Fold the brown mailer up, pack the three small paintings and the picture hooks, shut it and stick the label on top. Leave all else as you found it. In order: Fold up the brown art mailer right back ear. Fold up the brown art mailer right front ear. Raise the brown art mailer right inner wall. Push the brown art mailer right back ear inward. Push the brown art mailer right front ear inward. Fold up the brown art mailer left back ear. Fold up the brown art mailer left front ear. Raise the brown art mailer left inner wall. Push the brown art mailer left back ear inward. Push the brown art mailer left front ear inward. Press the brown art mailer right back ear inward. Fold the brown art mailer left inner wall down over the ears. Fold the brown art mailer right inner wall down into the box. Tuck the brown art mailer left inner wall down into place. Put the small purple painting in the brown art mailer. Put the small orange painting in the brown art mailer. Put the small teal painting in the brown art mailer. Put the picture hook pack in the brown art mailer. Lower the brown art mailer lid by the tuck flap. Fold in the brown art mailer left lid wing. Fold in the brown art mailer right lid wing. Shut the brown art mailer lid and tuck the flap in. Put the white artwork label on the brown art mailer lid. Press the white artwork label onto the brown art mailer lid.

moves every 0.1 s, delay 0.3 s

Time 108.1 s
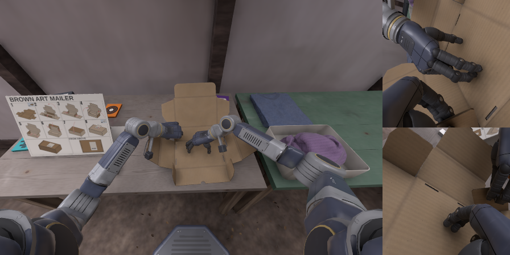C548 R509649346498600501401498511086t515496624i524596625m507596625r490540566l479539560e592595294 L478635358497584554400500493000t513461623i522449625m506449624r490457556l478459551e413617274 E500548

L500498503498500500500t500502500i500497500m501497500
Rt499514501 L500499504498500500500t500503499i500495500m501496499
L500500504498500500500t500509500i501487501m501489501r500501502l500501502
L500500504498500500500t501514500i501487500m500484501r500502506l500501503
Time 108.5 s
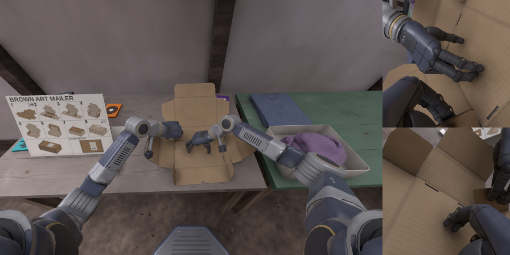C548 R509649346498600501401498511086t515496624i524596625m507597625r490540566l479539560e592595294 L478634359497585553400501493002t514464624i522448625m506447624r490457556l478459551e413617274 E500548

L500500503498500500500t501511501i501486500m500486501r500501505l501503504
L500500502r500501503l501501505
Lr500500502
Rm499487501 L501493499r500500502
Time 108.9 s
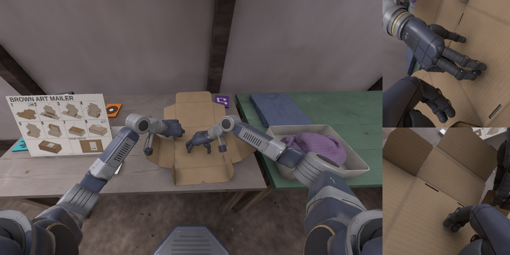C548 R509649346498600501401498511086t515496624i524596625m507597625r490540566l479539560e592595294 L478634361497586551400501493025t514474624i523435626m507434625r490459559l478460554e412615277 E500548

Rt499515502 L501484496502500500500r500500502l500500502
L501478491503500500500r500500502
L501477486503500500500r500500502
L502481476500500500500r500500502l500500501
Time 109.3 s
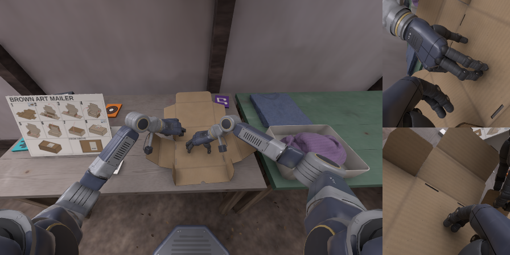C548 R509649346498600501401498511086t515496624i524596625m507597625r490540566l479539560e592595294 L478631360497586551400501493034t514478624i523429626m507429625r490459563l479460558e412614278 E500548

L503489464497500500500
L503494458496500500500r500501501
L503495456495500500500r500501501e499509481
L503498455495500500500e500510478
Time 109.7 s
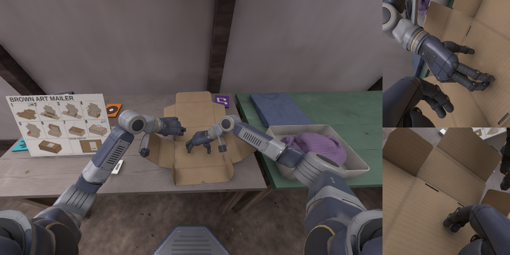C548 R509649346498600501401498511086t515496625i524596625m506597625r490540566l479539560e592595294 L478622352497585552400501493034t514478624i523429626m507429625r490459565l478461559e411614276 E500548

Rm499486501 L503503455496500500500
L502508455496500501500
Rm499486502 L501510456495500501500
Rt500515501 L501513463496500500500
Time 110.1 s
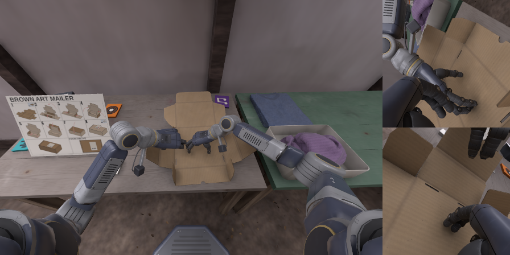C548 R509649346499600501401498511086t515496625i524596625m506597625r490540566l479539560e592595294 L480621332498588547400501493034t514478624i523429626m507429625r490460566l478461560e411619267 E500548

L501516472497500500500e523514458
L502520484e515507465
Rt500514501 L501524495e501500475
Rm499485501 L500522501e491496484
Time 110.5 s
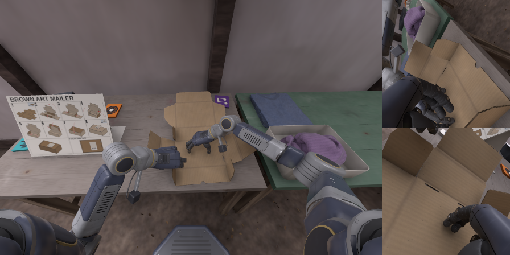C548 R509649346498600501401498511085t515497625i524596625m506597625r490540566l479539560e592595294 L480626314498590543400501493034t514478624i523429626m507429625r490460566l478461560e419627250 E500548

L500518501e488495490
L500511500
hold
hold
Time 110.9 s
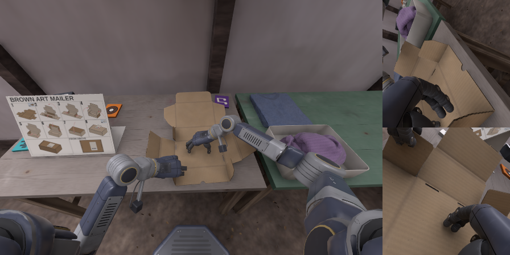C548 R509649346498600501401498510085t515497624i524596625m506597626r490540566l479539560e592596294 L480635312497591542400500493034t514478624i523429626m507429625r490460566l478461560e421628238 E500548

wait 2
Rm499485500
L501501502
hold
Rt501514502
hold
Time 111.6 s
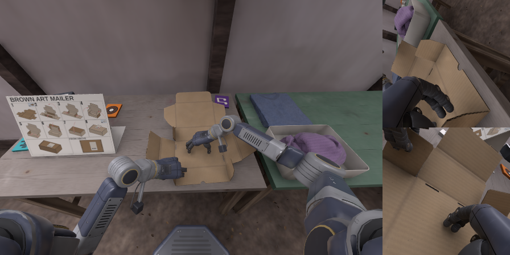C548 R509649346498600501401498510085t515497624i524596625m506597625r490540566l479539560e592596294 L480637311497591542400500493034t514478624i523429626m507429625r490460566l478461560e418627237 E500548

Rm500488502
Lt501495500i500505500m499504501
Rm500489502
Lt500495500i500506500m500505500
Rm500490502 Lt500496500i500506500m500506500
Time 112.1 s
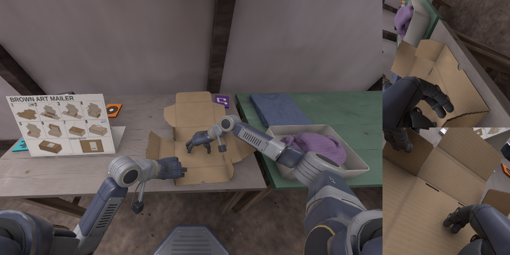C548 R509649346499600501401499511084t515497625i524596625m506594624r490540566l479539560e592595295 L480637311497591542400500493034t514478624i523429626m507429625r490460566l478461560e419627237 E500548

Lt500496500i500506500m500506500
Lt500496500i500506500m500505500
Rm499491502 Lt500496500i500506500m500506500
Lt500496500i500506500m500506500
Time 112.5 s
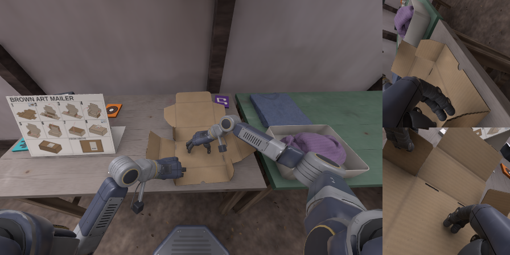C548 R509649346499600501401499511084t515497625i524596625m506594625r490540566l479539560e592595294 L480637311497591542400500493023t515472624i523435626m506435625r490460566l478461560e419627237 E500548

Rt500512501 Lt500496500i500506500m500506500
Rm499492502 Lt500496500i500506500m500506500
Lt500495500i500505500m500506500
Lt500495500
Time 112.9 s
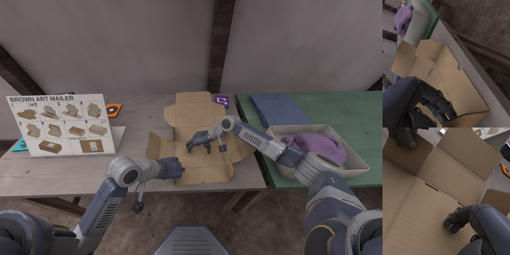C548 R509649346499600501401498511084t515497625i524596625m506595625r490540566l479539560e592595294 L480637311497591542400500493011t515468624i524442626m506442626r490460566l478461560e419627237 E500548

Lt500498500i500503499m500502499
Rt501511501m500493501 Lt501487495i498508497m499506496r500500498l501500499
Lt503476489i496513494m499511493r500500497l501500497
Lt504470485i495516493m499514492
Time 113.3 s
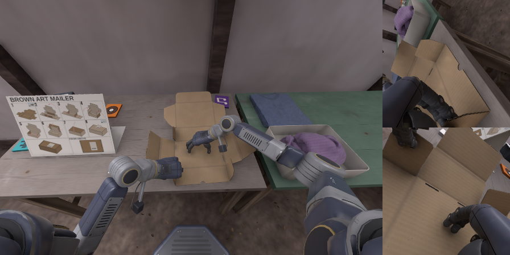C548 R509649346498600501401498511083t515498625i524596625m506595625r490540566l479539560e592595294 L480637311497591542400500493001t515464625i524448626m506448626r490460566l478461560e419627237 E500548

Rm499494502 Li496516492r500500497
L500499503t503471486m498514492r500500497l501500498
Rt500511501 L500497506497500500500l501500498
Rm499495502 L499496508495500500500i497516493r500500497l500500498
L500496510493500500500r500500497l500500498e520507519
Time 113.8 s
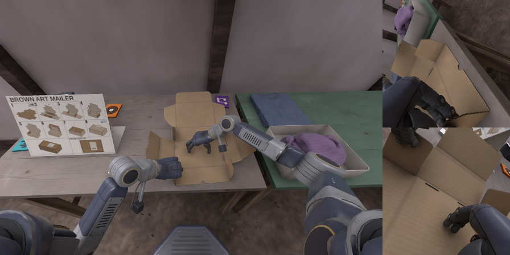C548 R509649346499600501401499511084t515497624i524596625m506595625r490540566l479539560e592595294 L480637312497591542400500493000t516462624i526450626m505450625r490460563l479461557e419627237 E500548

Rt501510501m500495502 L500496511493500500500e503501526
L501496512493500499500r500499498l500499498e486495531
L500495517491500499500e474488540
Rt501509501 L499495523489500499500
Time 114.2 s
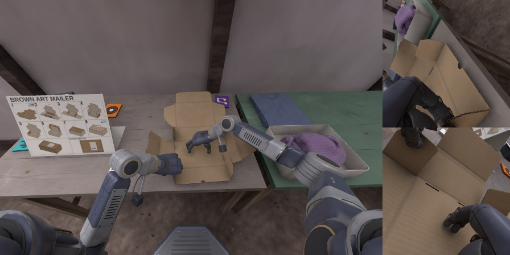C548 R509649346499600501401499511083t515498624i524596625m506596625r490540566l479539560e592595294 L480635314498593536400500493000t515462624i520449625m507450625r491460560l479461554e427630243 E500548

Rm500495502 L500496527488499500500t502471486r499499499l500499499
L500498527488499500500
Rm500496502 L500501525489499499500
L499503523490499499500m498515491r500499499l500499499
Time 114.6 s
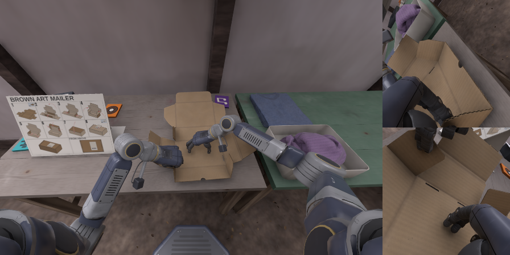C548 R509649346499600501401498511083t515498624i524596625m506595625r490540566l479539560e592595294 L481634319499598522400501494000t516462624i520450625m507450625r491459558l479460552e419626259 E500548

L498506523490499499500
Rt500508501 L497509523489500499500
Rm500497501 L497512523489500500500
L498514522489499500500
